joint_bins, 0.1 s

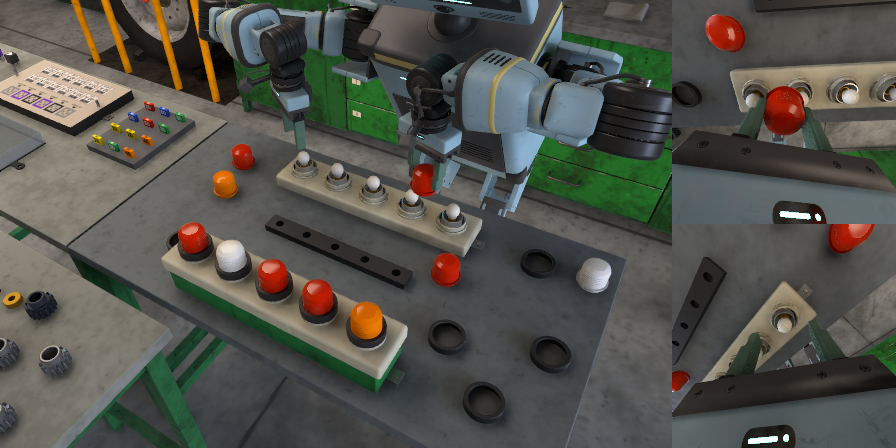R joints 134 61 -83 135 -72 98 -73, 358 -239 136, 1 1 -100, -51 -86 -1, 66. L joints 148 28 -95 127 114 -82 84, 340 75 143, 0 1 -100, -21 -98 -1, 48. Torso joints 361. Base. Camera 1087 436 816, -56 -44 -70, -58 81 -4

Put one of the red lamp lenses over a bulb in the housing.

127 143 126 125 124 129 100 154 125 121 124 128 122 133 136 103 128 128 128 128
